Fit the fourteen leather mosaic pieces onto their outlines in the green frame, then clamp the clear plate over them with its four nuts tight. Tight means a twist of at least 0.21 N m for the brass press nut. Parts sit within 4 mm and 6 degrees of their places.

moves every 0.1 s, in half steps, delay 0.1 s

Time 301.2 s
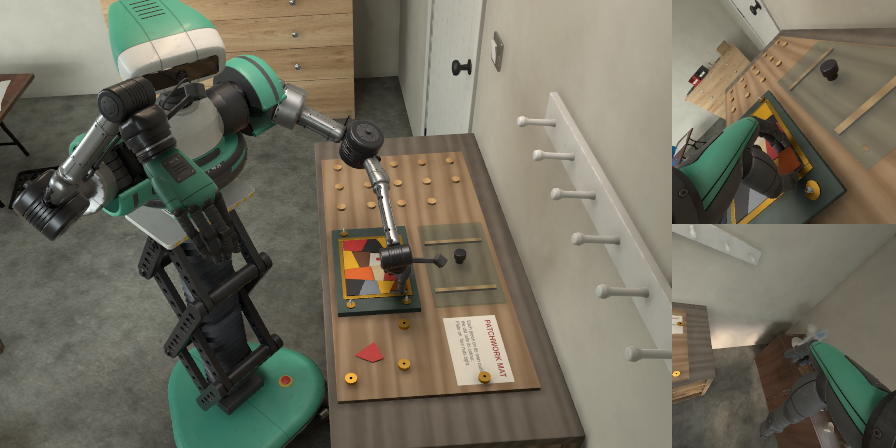C542 R443673440499600500575501433096t515488623i521606624m504606625r487607622l472604602e370685473 L528819551500600500492500400037t515480624i524427625m506429625r490460564l479461558e504748603

Lt500502500i500498500m500498500
Lt500502500m500498500
Lm500498500
Li500499500m500498500r500500501l500500501
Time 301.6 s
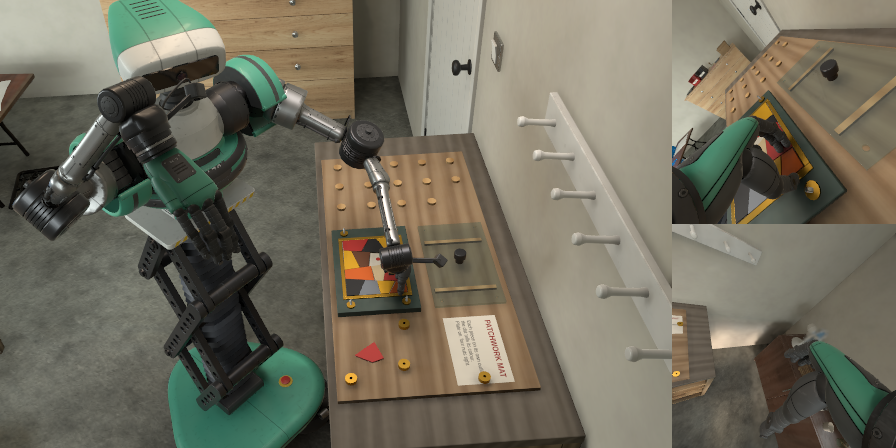C542 R443673440499600500575501433096t515488623i521606624m504606625r487607622l472604602e370685473 L528818551500600500492500400041t515482624i524426625m506427625r490460564l479461558e504748603

Lm500498500r500500502
Li500499500
Ll501500501
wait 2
L500492500t500501500i500499500m500499500
L500480500
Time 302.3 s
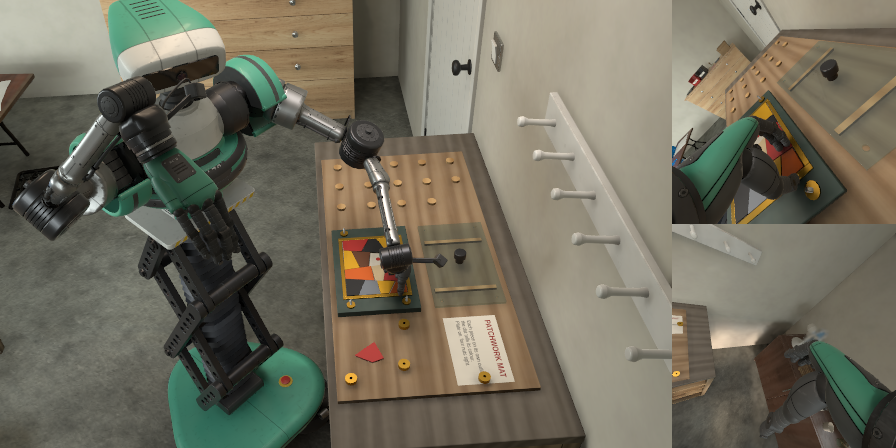C542 R443673440499600500575501433096t515488623i521606624m504606625r487607622l472604602e370685473 L528818551500600500491500400044t515483624i524424625m506424625r490460566l479461559e504748603

L498464501498504501500
L494454500500510500500
L483462500500530500500
L470478501501552502500
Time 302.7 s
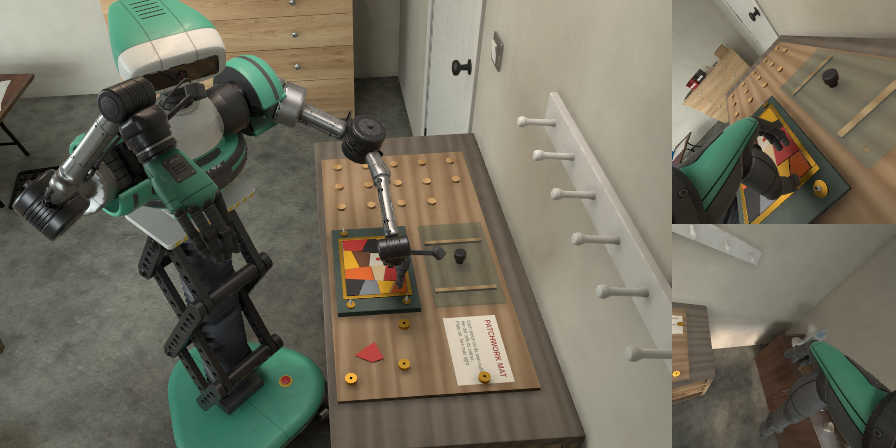C542 R443673440499600500575501433096t515488623i521606624m504606625r487607622l472604602e370685473 L527810551500600500482500402045t515483624i524424625m506423625r490460566l479461559e506745606

L461492500501564502500e511484532
L457498500500570500500e511482532
L457500500498570501500e509482533
L458500502498570501500
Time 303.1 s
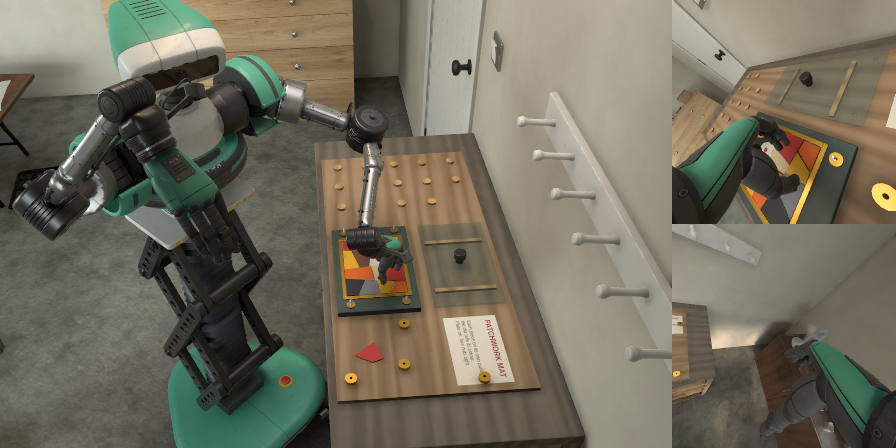C542 R443673440499600500575501433096t515488623i521606624m504606625r487607622l472604602e370685473 L518809551500600499433499425045t515483624i524424625m506423625r490460566l479461559e509741613

L460498501500570500500
L458500502500572500500
L459500499501570502500
L459500499501570502500e506480536
